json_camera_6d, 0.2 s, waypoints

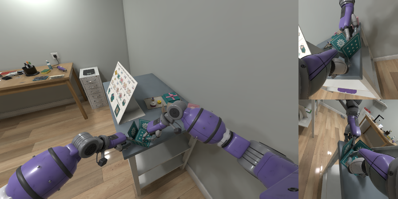R 34 209 575, 11 80 58, -98 0 18, 0, tips 32 78 95, 29 111 121, 5 40 64, -10 37 59. L -131 259 559, 11 78 62, -60 55 -58, 0, tips 32 -78 94, 29 -110 121, 5 -40 64, -9 -37 59. Base. Camera 544, 0 -80 -60
{"right": {"position": [0.034, 0.209, 0.575], "rotation": [-0.142, 0.594, -0.792, -0.984, 0.002, 0.177], "gripper": 0.000, "thumb": [0.032, 0.078, 0.095], "index": [0.029, 0.111, 0.121], "middle": [0.005, 0.040, 0.064], "ring": [-0.010, 0.037, 0.059]}, "left": {"position": [-0.131, 0.259, 0.559], "rotation": [0.791, 0.309, -0.528, -0.602, 0.547, -0.582], "gripper": 0.000, "thumb": [0.032, -0.078, 0.094], "index": [0.029, -0.110, 0.121], "middle": [0.005, -0.040, 0.064], "ring": [-0.009, -0.037, 0.059]}, "base": [0.000, 0.000, 0.000]}

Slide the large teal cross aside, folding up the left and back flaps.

{"right": {"position": [0.046, 0.206, 0.569], "rotation": [-0.142, 0.596, -0.791, -0.984, 0.001, 0.177], "gripper": 0.000, "thumb": [0.032, 0.078, 0.095], "index": [0.029, 0.110, 0.122], "middle": [0.005, 0.040, 0.064], "ring": [-0.010, 0.038, 0.059]}, "left": {"position": [-0.132, 0.263, 0.561], "rotation": [0.793, 0.309, -0.526, -0.603, 0.529, -0.598], "gripper": 0.000, "thumb": [0.032, -0.078, 0.094], "index": [0.028, -0.104, 0.124], "middle": [0.005, -0.040, 0.064], "ring": [-0.009, -0.037, 0.059]}, "base": [0.000, 0.000, 0.000]}
